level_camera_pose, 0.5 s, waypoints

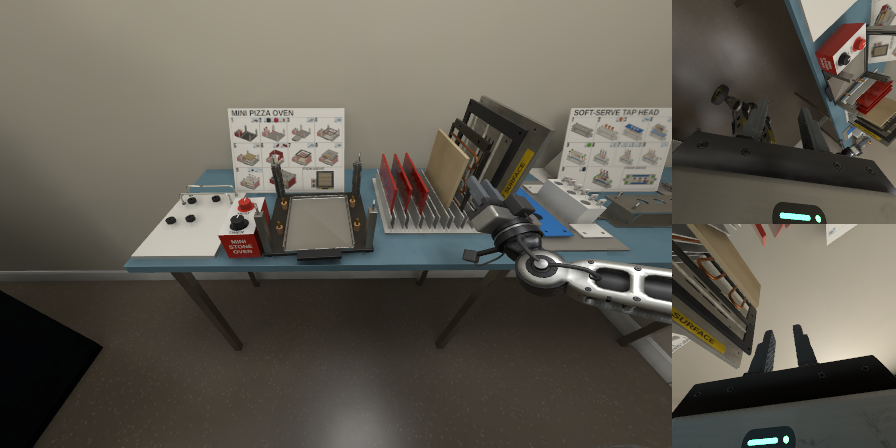R 306 258 414, -7 -16 98, -95 -30 -12, 26. L -450 210 139, 35 86 36, 65 -50 57, 43. Base. Head -8 42. Camera 1345, 0 67 74, 100 0 0
R576565353493484598405470488026 L387553285535586536565450557043 B500500500 E500500

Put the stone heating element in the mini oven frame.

R599561380500500600400500500026 E500499
